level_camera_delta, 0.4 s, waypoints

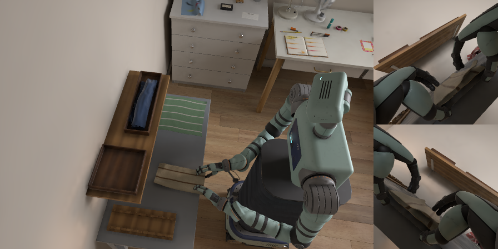R 127 1305 565, -71 68 -20, -69 -72 0, 46, tips 13 10 105, 17 69 106, 3 69 105. L 113 1304 481, -59 68 44, 65 72 -25, 46, tips 13 -10 104, 18 -69 105, 3 -69 106. Base. Camera 2111, 3 83 55, 100 -4 0

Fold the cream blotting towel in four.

R493494501t500500500i500500500 L493495502t500500500i500500500 B500500500
